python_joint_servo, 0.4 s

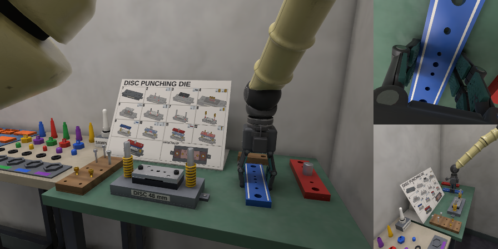R joints 154 45 -11 110 -52 -43 17, 606 -565 817, 0 0 -100, -13 -99 0, 56. Torso joints 522. Base. Camera 21 -428 1114, 97 8 -24, 8 -100 0
arm.servo_j([2.695, 0.779, -0.190, 1.916, -0.912, -0.751, 0.289])
arm.gripper.move(0.056)
torso.move(0.522)
base.move(0.000, 0.000, 0.000)

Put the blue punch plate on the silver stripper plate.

arm.servo_j([2.806, 0.762, -0.196, 1.915, -0.865, -0.855, 0.259])
arm.gripper.move(0.046)
